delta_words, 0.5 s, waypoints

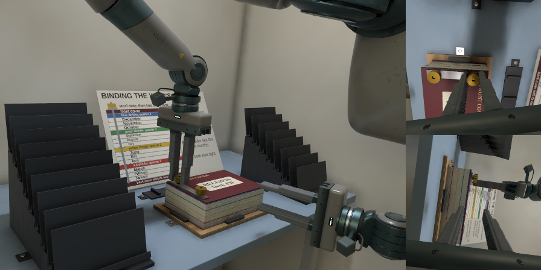R 169 290 736, -83 1 56, -1 -100 1, 40. L -31 287 809, 0 100 0, -81 0 59, 24. Base. Camera 383, 2 21 98, 100 -10 0

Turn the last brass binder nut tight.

R tipaway 0 L right 1 away 1 ccw 3 open 15 B500500500
